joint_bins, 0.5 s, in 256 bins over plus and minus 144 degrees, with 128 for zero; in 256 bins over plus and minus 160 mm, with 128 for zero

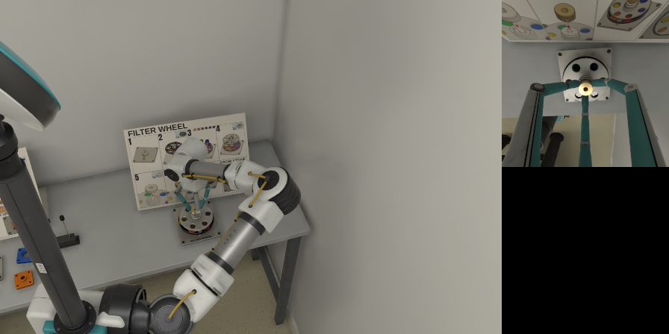R joints 119 38 -127 113 104 -65 166, 556 -164 83, 0 1 -100, -19 -98 -1, 28, tips 0 -19 200, 18 10 199, -18 10 199. Torso joints 352. Base. Camera -454 -385 1531, 64 3 -76, 8 -100 4

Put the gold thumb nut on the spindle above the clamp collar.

128 128 128 128 128 128 128 50 128 123 128 130 129 128 126 129 128 128 128 128 128
